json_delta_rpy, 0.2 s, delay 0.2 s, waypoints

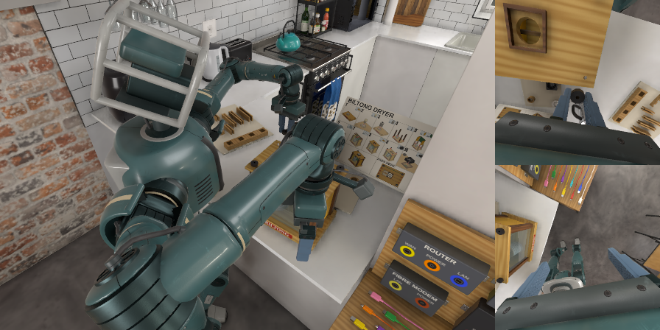R 357 -207 439, 0 0 -100, 0 -100 0, 110. L 339 335 298, 0 1 -100, -80 60 0, 25. Base. Camera 291 -570 899, -8 76 -65, 100 10 0

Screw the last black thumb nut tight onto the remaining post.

{"right": {"position": {"x": -0.1, "y": 0.0, "z": 0.5}}, "left": {"position": {"x": -25.5, "y": -9.3, "z": 3.8}, "rotation": {"roll": -0.1, "pitch": 0.2, "yaw": 23.1}, "grip": 0.16}, "base": {"forward": -0.2, "left": 0.1, "turn_left": 0.0}}
